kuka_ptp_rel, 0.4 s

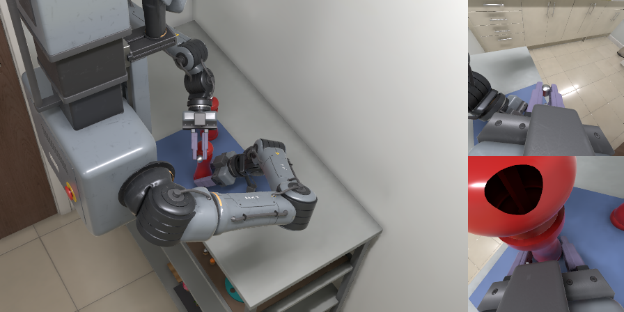R joints 66 13 -105 77 -45 28 25, 345 97 30, -49 59 -64, 77 64 1, 58. L joints 77 52 -97 121 -44 29 41, 300 49 203, -42 -71 -56, -86 51 0, 17. Torso joints 587. Base. Camera -275 -870 1566, 38 50 -78, 84 -54 6

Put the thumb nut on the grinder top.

R: GRIP(42.5)
L: PTP_REL {A1 -10.78, A2 13.78, A3 4.16, A4 -0.12, A5 17.71, A6 7.27, A7 4.09}
L: GRIP(9.1)
